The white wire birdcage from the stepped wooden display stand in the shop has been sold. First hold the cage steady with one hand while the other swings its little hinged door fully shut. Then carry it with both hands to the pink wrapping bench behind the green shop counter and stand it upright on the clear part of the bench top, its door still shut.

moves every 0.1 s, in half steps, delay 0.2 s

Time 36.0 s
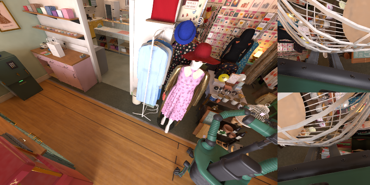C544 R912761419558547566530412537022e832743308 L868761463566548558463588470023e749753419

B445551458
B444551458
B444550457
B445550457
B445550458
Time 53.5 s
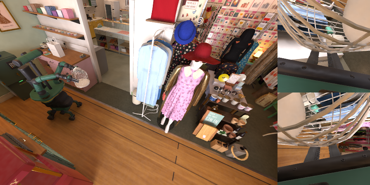C544 R275761573587548512547412508022e142743542 L271761636588548501452588502023e152753680

B497507514
B496508515
B496508516
B496508517
B496508517
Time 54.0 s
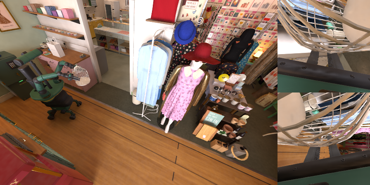C544 R274761588586548517546412511022e143743548 L267761650588548505452588499023e146753687

B496508516
B496508515
B497507514
B497506512
B498505510
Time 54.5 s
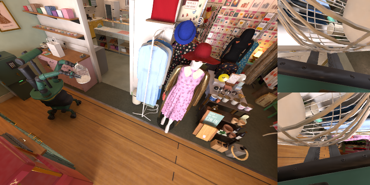C544 R273761601585548521546412514022e144743555 L262761663587548510453588497023e139753694

B498504508
B499503505
hold
B500501502
B499501503
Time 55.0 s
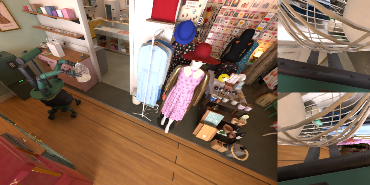C544 R272761607585548523545412515022e145743559 L260761669587548512453588495023e136753697

B498503506
B498505509
B497506511
B497507512
R487490527 B497507514
